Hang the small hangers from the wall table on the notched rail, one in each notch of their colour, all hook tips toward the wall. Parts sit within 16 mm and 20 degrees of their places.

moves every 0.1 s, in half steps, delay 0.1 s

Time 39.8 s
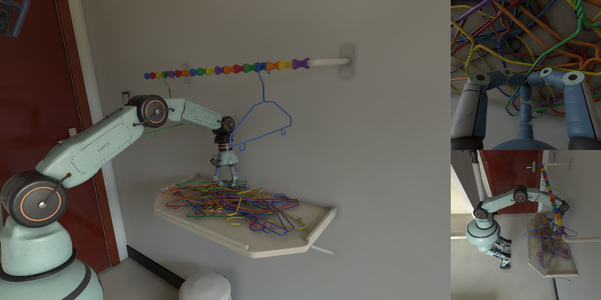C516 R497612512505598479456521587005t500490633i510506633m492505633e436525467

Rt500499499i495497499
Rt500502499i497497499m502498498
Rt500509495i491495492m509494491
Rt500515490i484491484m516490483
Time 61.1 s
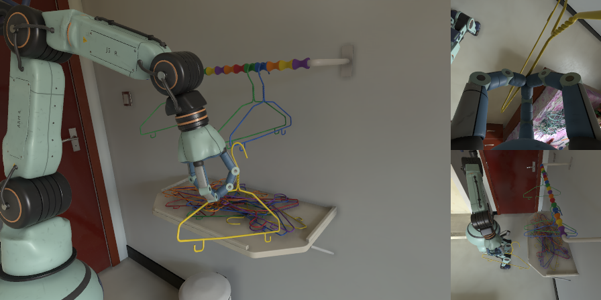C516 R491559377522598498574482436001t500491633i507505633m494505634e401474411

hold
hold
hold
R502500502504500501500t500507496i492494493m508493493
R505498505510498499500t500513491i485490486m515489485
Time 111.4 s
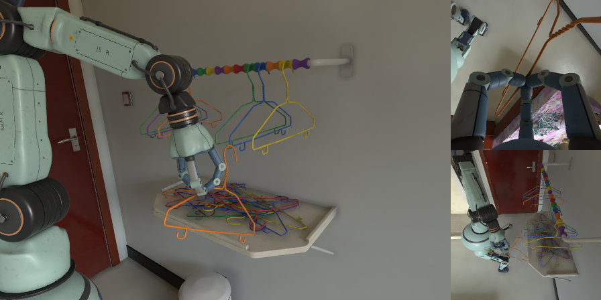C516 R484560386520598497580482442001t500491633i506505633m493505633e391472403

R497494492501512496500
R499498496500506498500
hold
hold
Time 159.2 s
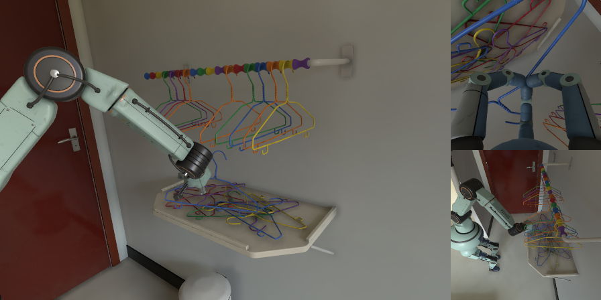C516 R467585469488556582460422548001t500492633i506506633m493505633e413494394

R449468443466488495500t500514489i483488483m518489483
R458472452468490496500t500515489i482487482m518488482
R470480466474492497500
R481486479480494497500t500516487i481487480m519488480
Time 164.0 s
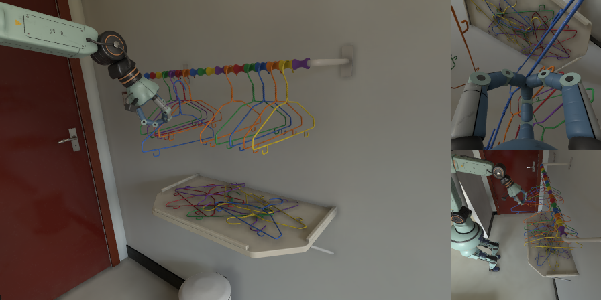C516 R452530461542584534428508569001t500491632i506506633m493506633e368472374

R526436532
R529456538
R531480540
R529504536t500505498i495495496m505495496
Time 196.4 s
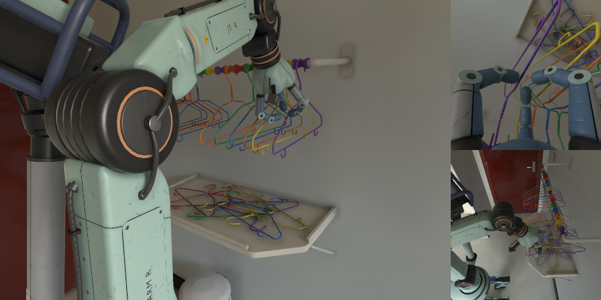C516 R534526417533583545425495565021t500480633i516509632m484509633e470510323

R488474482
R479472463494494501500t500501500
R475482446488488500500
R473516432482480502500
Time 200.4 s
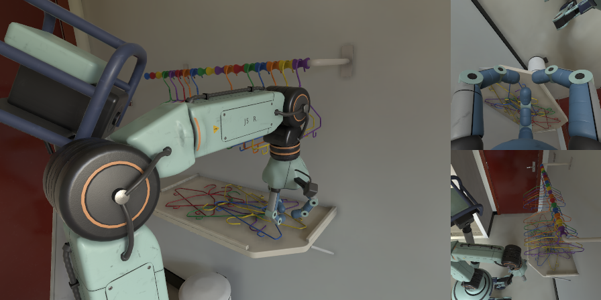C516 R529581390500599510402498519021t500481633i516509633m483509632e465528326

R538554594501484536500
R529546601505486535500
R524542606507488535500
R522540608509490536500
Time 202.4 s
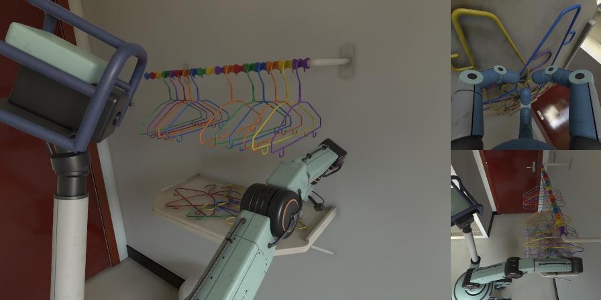C516 R534612454437578505422438489021t500481633i516509633m483509632e518572384

R483522508491492489500
R489518505493494491500
R491514505495496493500
R496508501
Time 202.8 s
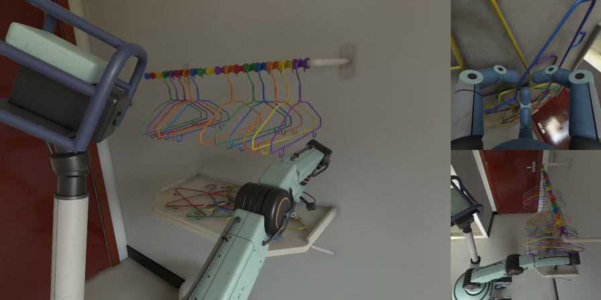C516 R530617456443582498419443488021t500481633i516509633m483509632e514573387

hold
hold
R498506502t500499501
R496510501t500498501
hold
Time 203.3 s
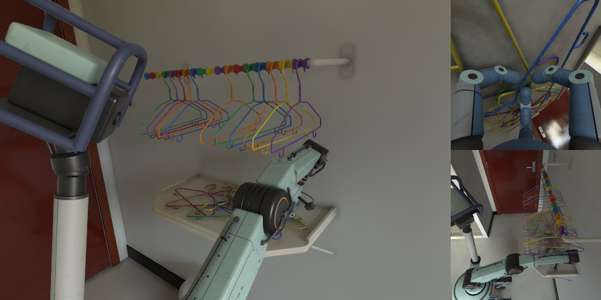C516 R529618456445583496417445488021t500483632i516509633m483509632e514573388

hold
Rt500503501i495498500m504498500
Rt500504501
Rt500504501i495498500m504498500
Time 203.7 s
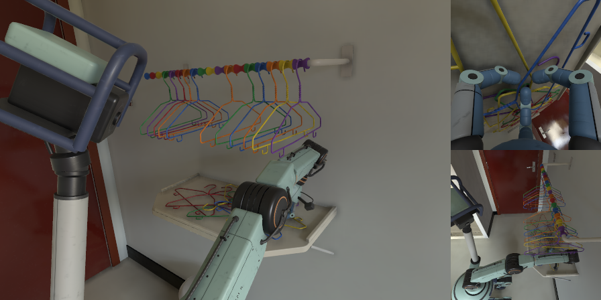C516 R529618456446584497417446488019t500483632i515509633m484509633e513572388

Rt500503501i495497500m504498500
R498504502t500503501i496497500m504498500
Rt500503501i495497500m504498500
Rt500498501i495497500m504497500
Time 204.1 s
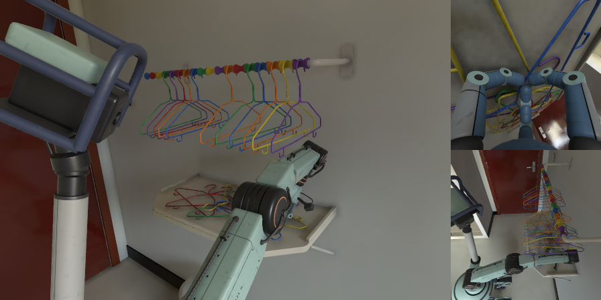C516 R529619456445583496417445488007t500489632i509506633m489506633e513572388

Ri495497499m504497500
Rm505497500
Rt500501500i499499499m503498499
R502502500t500504498i494496495m505497495
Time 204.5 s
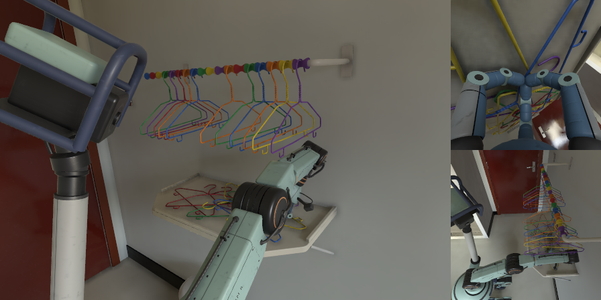C516 R529619456445583496418445488002t500489632i506504634m492504634e513572388

R502496498501498504500t500505497m506497494
R504490497503498506500t500505497i492495494m507496494
R504486499507498507500t500506496i492495493
R502482498511498510500i491494493m508495494
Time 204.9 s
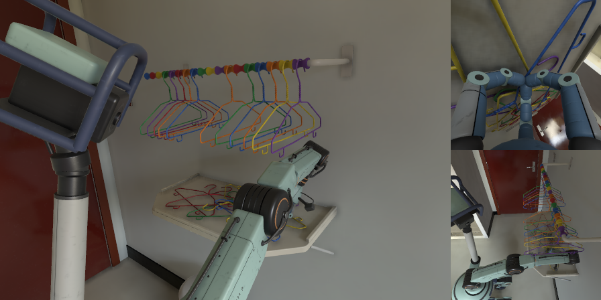C516 R529618456443582497419443487001t500490632i505504633m493504633e514573388

R503478496514500514500
R505472495518502517500t500507496i490493492m509495493
R509462491522506519500t500508495i490493491m510494492
R511454481525508522500
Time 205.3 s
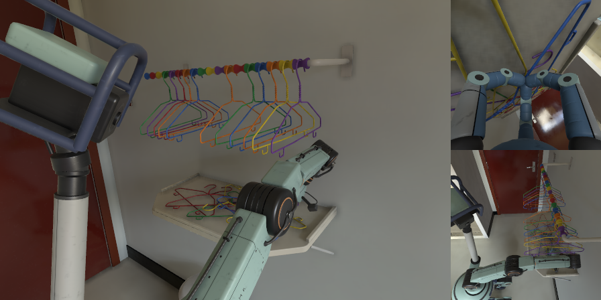C516 R530613455435576505425437480000t500490632i505504633m493504633e516571385

R504452456522510517500t500509495i489492490m511493491
R487456432515512510500t500509494i488492489m512493490
R467462413508510503500i487491488m512493489
R456470407500508498500t500510493m513492488
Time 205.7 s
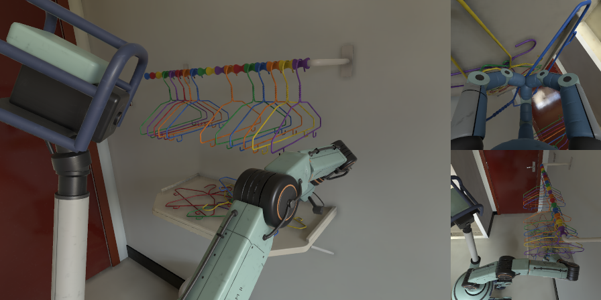C516 R529603447428566521431432475000t500490632i505504633m493504633e514557372

R452476407497506494500i486490487
R448476404493506489500t500511492i486490486m514491487
R444476404492508487500i485490485
R444476406490508485500t500512492i484489485m515491486
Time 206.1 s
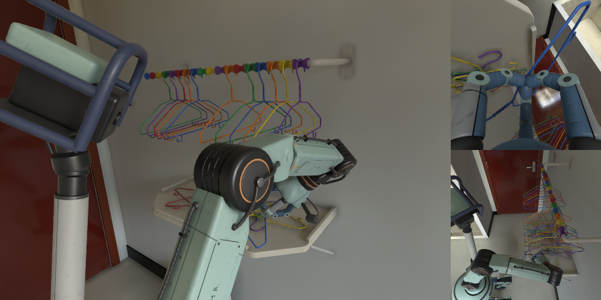C516 R519597426432569526427435480000t500490632i505504633m493504633e497539354

R442476403488510482500t500512491i484489484m516490485
R440476405487510480500
R438478409485510478500t500513490i483488482m517490483
R437478411485510478500
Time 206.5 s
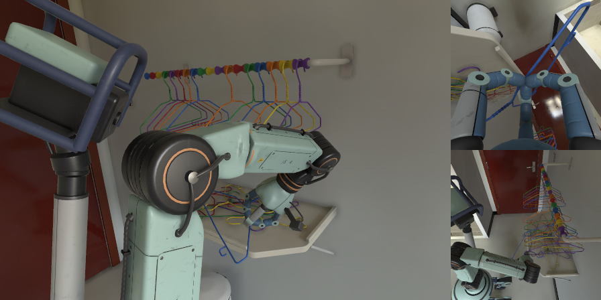C516 R507592406443578526418444491000t500490632i504504633m493504633e476529336

R437478411483510478500t500514489i482488481m518489482
R439476413483512476500t500515489i481487480
R450476421485514476500m519489481
R461480430487514478500t500515488i480487479m520488480
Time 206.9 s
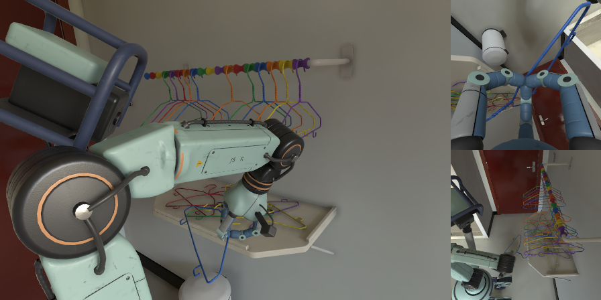C516 R493588386461589522409459504000t500490632i504505633m493504633e453529315

R475484446488512484500t500516488i480486478m520488479
R487486464491510489500
R496492483495506493500
hold
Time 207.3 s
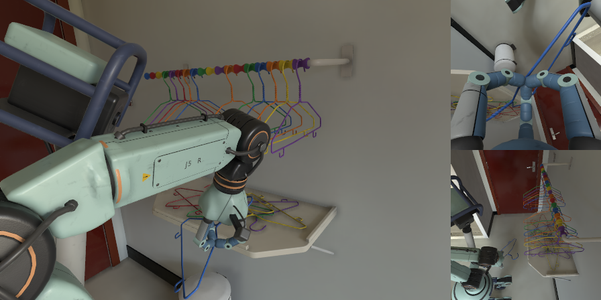C516 R487585374474595518405472516000t500491632i504505633m494504633e443534301

hold
hold
hold
B500502500
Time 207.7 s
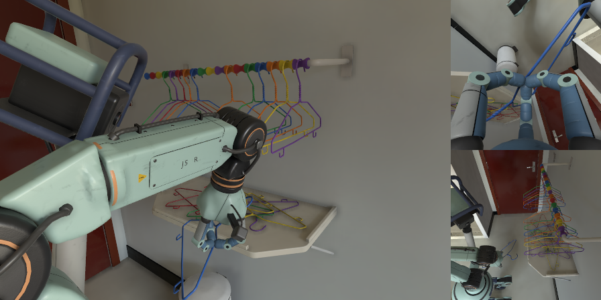C516 R487584373476595517405473517000t500491632i504505633m494504633e443534300

B500505500
B499507500
B499509500
B499511500
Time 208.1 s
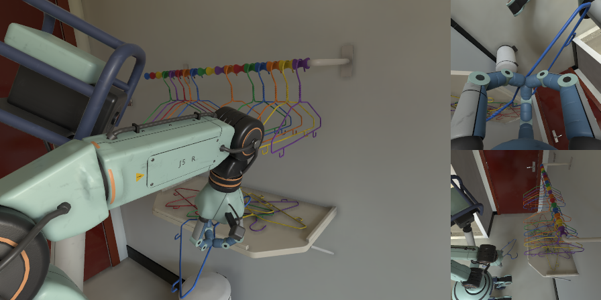C516 R486584374475595517405473517000t500491632i504505633m494504633e442534301

B499514500
B499516500
B499518500
B498520500
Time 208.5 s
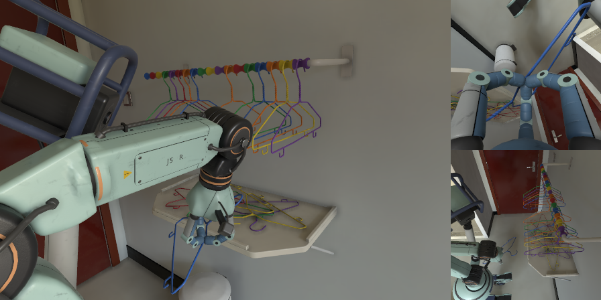C516 R481584377475595517405473517000t500491632i504505633m494504633e437534304

B498522500
B498524500
R500500500 B498525500
B498527500
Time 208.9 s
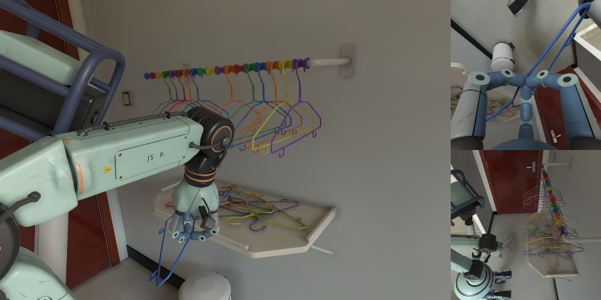C516 R473584383475595517405473517000t500491632i504505633m494504633e429534310

B498529500
B498531500
B498532500
B497533500
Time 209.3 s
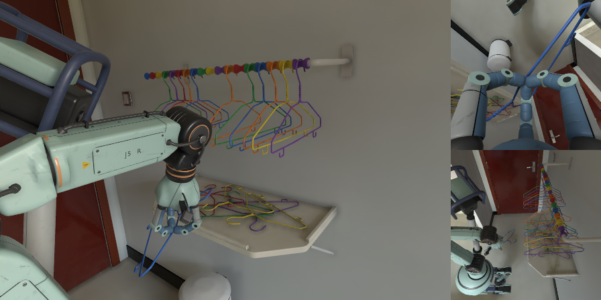C516 R462584390475595517405473517000t500491632i504505633m494504633e418534317

B497534500
B497536500
B497538500
B497538500
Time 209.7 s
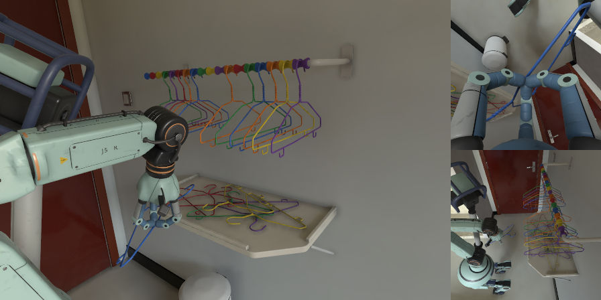C516 R449584398475595517405473517000t500491632i504505633m494504633e406534325

B497539500
B497538500
B497539500
B497540500
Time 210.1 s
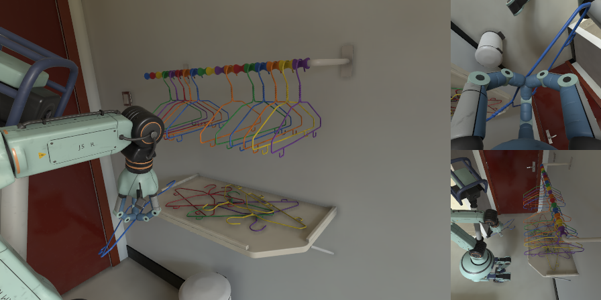C516 R435584407475595517405473517000t500491632i504505633m494504633e391534334

B497540500
B497540500
B497540500
B497539500
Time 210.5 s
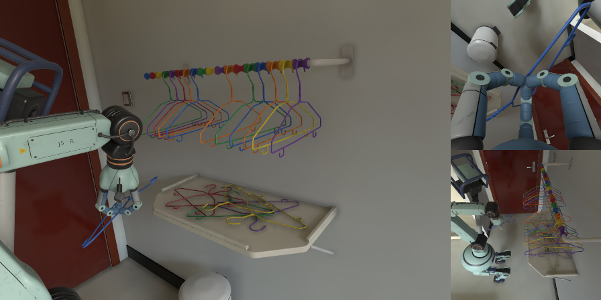C516 R420584417475595517405473517000t500491632i504505633m494504633e377534344

B497539500
B497539500
B497538500
B497538500
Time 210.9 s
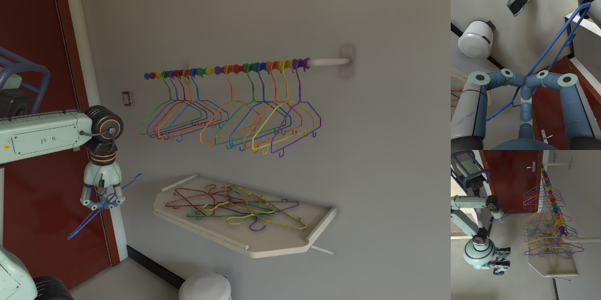C516 R406584427475595517405473517000t500491632i504505633m494504633e362534353

B497537500
B497535500
B497535500
B498534500
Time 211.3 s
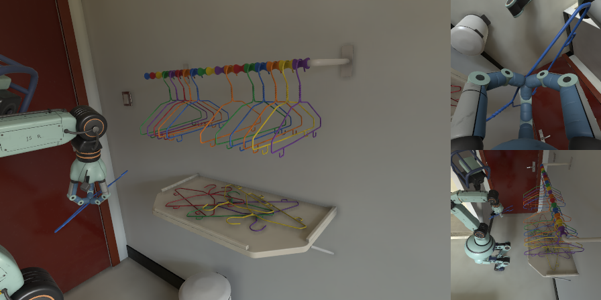C516 R392584435475595517405473517000t500491632i504505633m494504633e349534362

B498532500
B498531500
B497529500
B498527500
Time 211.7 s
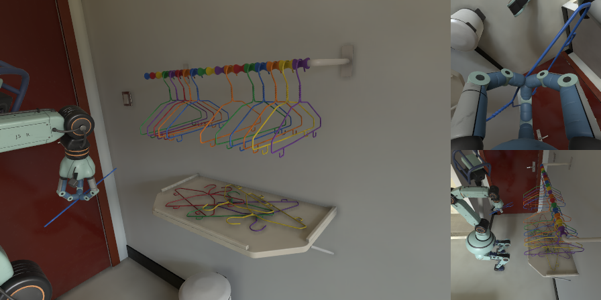C516 R380584444475595517405473517000t500491632i504505633m494504633e337534370

B498525500
B498523500
B498522500
B499520500
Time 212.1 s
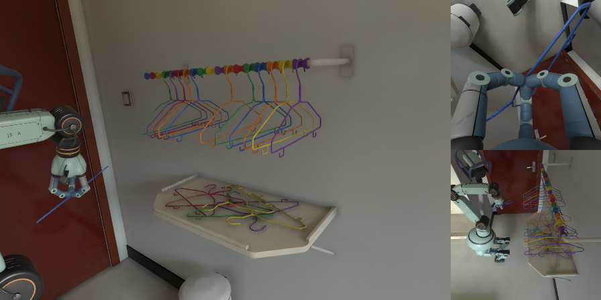C516 R371584450475595517405473517000t500491632i504505633m494504633e327534376

B499518500
B499516500
B499513500
B499511500
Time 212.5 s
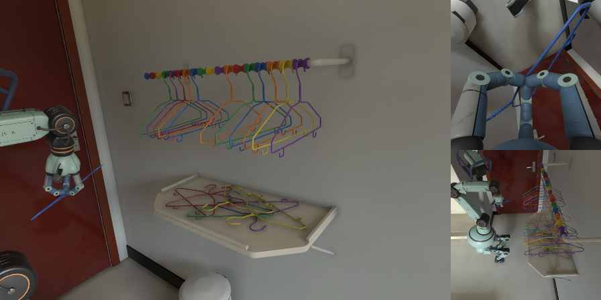C516 R364584454476595517405473517000t500491632i504505633m494504633e320534381

B499509500
B499507500
B499504500
hold
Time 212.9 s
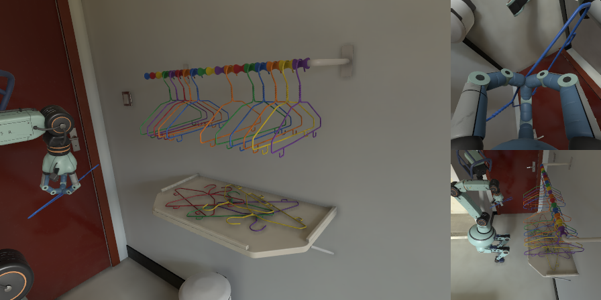C516 R360584456476595517405473517000t500491632i504505633m494504633e317534383

hold
hold
hold
hold
R500494500e500494500
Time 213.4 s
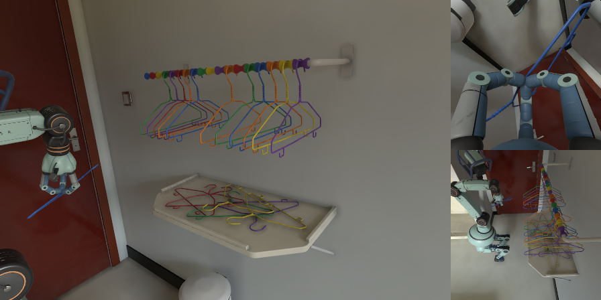C516 R360584456476595517405473517000t500491632i504505633m494504633e316534383

R498480498e500482498
R498464498e499466496
R498450498e501456496
R500446500e503452496
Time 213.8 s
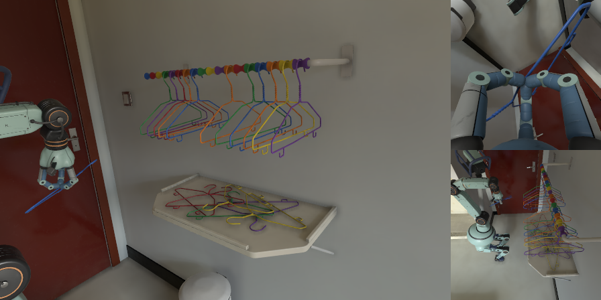C516 R360578456476595517405473517000t500491632i504505633m494504633e316530383

R500450500e502452498
R502458502e502452498
R502470502e503452496
R502482502e503460496
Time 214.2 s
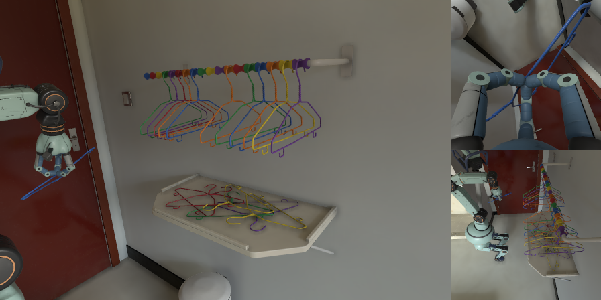C516 R360568456476595517405473517000t500491632i504505633m494504633e317520382

R502496502
hold
hold
hold
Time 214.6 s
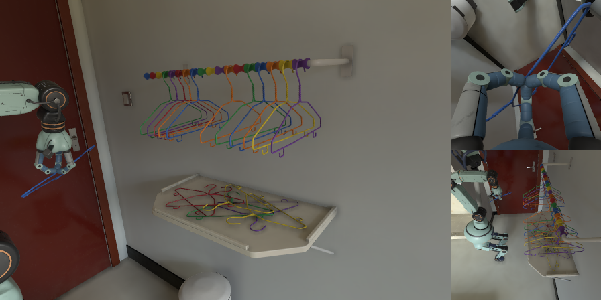C516 R360567457475595517405473517000t500491632i504505633m494504633e318514382

hold
R506496503498506500500t500513490i483488482m517490483
R511494510496512499500t500510493i487490487m513492488
R518490517494518499500t500507495i490492490m510493491
R525486522494522497500t500506496i492493492m508495493
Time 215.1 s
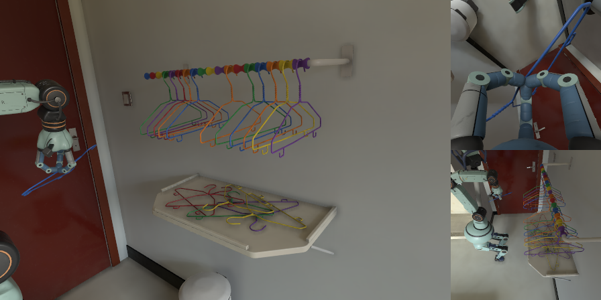C516 R361566457476596517406473521000t500491632i504505633m494504633e319514383

R531482526495528495500t500505497i493494494m507495495
R534480529497532496500t500504497i494495494m506496495
R533482527497532496500t500504498i495495495m505497496
R531484526499530494500t500503498i495495496m504497496
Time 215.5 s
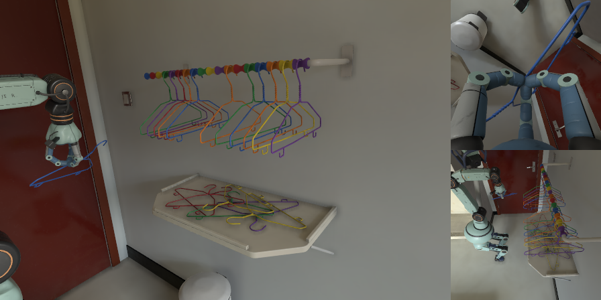C516 R368563463482597517412476541000t500490632i504504633m493504633e324512387

R525486522501524494500i496496496
R520486517501518494500m504497497
R516490514501514496500
R513492510503510496500m504498497
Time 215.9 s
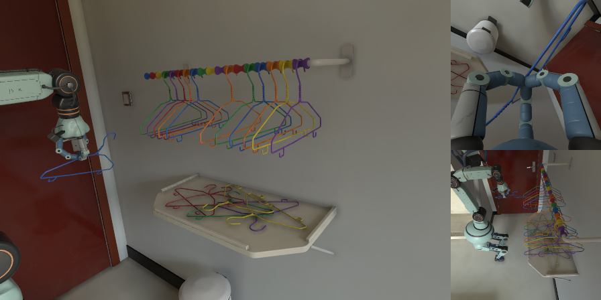C516 R374559468489598519420480557001t500490632i505504633m493504633e327512389

R505496505503506496500
R500498500
hold
Rt500503499i496496497
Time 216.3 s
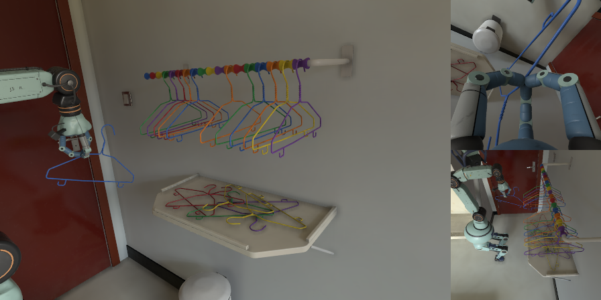C516 R376558469492598520423481561001t500490632i505504633m493504633e328512389

Rt500504498i495495495m505497496
R503500504503500496500t500509494i488492489m512493490
R505498509505500493500t500515489i481488481m519489482
R508496515510500487500t500517487i479486477m521487478
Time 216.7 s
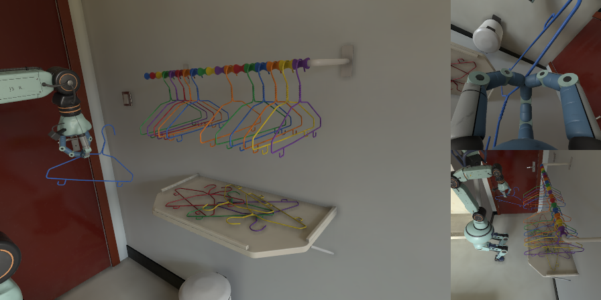C516 R376558470493598521423482561001t500490633i505504633m493504633e328512389

R511496520513500482500
R517494526515500478500
R522490533515500476500
R530486546518500474500
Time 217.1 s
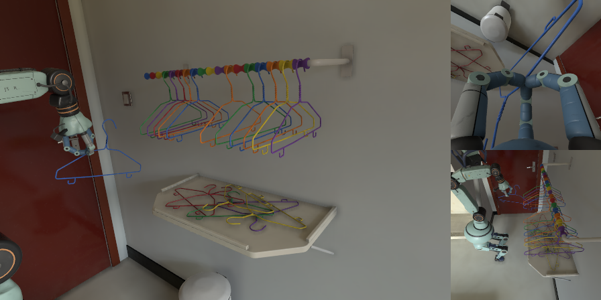C516 R379557474505595529421486559000t500491632i504505633m493504633e329512385

R539480558515500478500
R548472565510500485500
R553462570
R552448563
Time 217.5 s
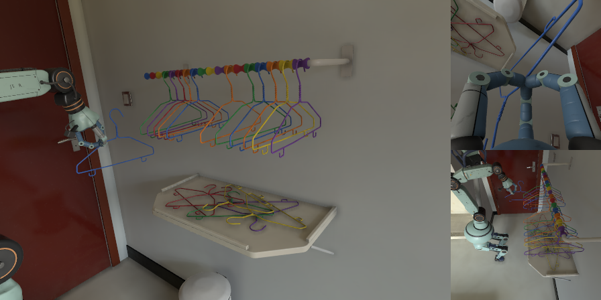C516 R388553486520590539419493558000t500491632i504505633m493504633e334511388

R545436554
R537426543
R531418538
R526418534
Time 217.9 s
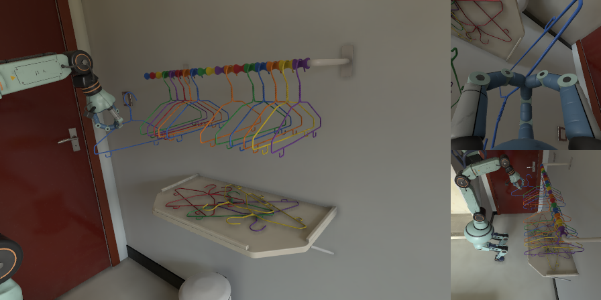C516 R398539498520590539419493558000t500491632i504505633m493504633e342510404

R522418529
R522426529
R524436529
R528456534
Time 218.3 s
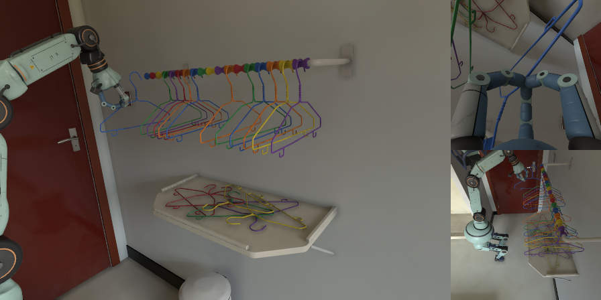C516 R403521505520590539419493558000t500491632i504505633m493504633e351512420

R531476538
R529500538
R528520534
R519528523
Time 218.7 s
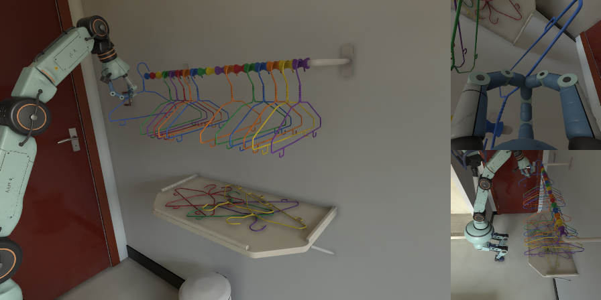C516 R409516513520590539419493558000t500491632i504505633m493504633e362520437

R512530516
R505524509
R503520504
R502516502
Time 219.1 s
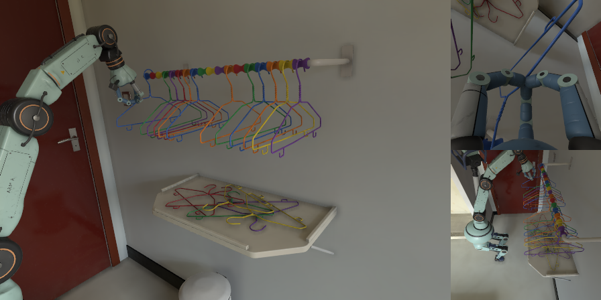C516 R412522517520590539419493558000t500491632i504505633m493504633e362519436

R500510500
R500504500
hold
hold
